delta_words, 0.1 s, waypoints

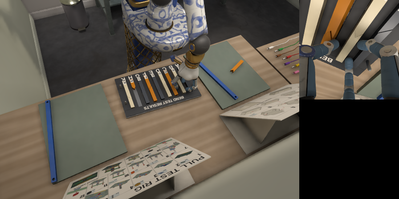R 178 719 496, -6 100 -3, 94 6 33, 39, tips 0 -30 147, 23 13 146, -23 13 146. Base. Camera 751, 2 87 50, 100 -3 0

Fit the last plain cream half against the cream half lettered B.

R down 3 tipaway 0 open 9t500498500i505503503m495502502 B500500500
